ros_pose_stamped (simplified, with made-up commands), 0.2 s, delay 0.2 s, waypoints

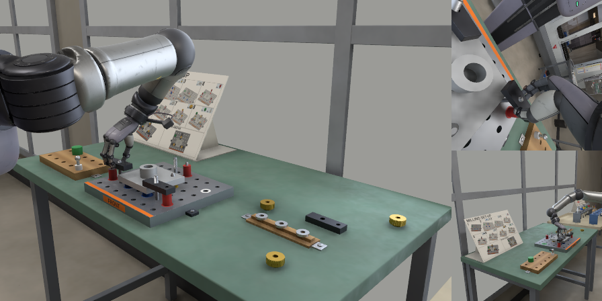R 486 -31 83, 12 21 -97, -87 50 0, 23, tips 11 21 104, 20 56 105, 6 57 106, -8 36 47. Base. Camera -459 -578 421, 93 25 -28, 26 -97 0
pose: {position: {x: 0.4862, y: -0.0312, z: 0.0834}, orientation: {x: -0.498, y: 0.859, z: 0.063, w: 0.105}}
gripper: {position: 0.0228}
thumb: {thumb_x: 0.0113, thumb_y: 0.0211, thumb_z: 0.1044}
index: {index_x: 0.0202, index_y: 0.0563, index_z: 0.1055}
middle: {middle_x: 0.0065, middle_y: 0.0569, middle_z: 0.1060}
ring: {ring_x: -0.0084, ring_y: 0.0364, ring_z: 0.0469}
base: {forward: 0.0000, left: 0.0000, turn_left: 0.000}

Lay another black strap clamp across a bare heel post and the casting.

pose: {position: {x: 0.4861, y: -0.0314, z: 0.0710}, orientation: {x: -0.494, y: 0.861, z: 0.061, w: 0.106}}
gripper: {position: 0.0087}
thumb: {thumb_x: 0.0124, thumb_y: 0.0391, thumb_z: 0.0995}
index: {index_x: 0.0188, index_y: 0.0472, index_z: 0.1027}
middle: {middle_x: 0.0057, middle_y: 0.0475, middle_z: 0.1028}
ring: {ring_x: -0.0083, ring_y: 0.0355, ring_z: 0.0468}
base: {forward: 0.0004, left: 0.0002, turn_left: -0.001}
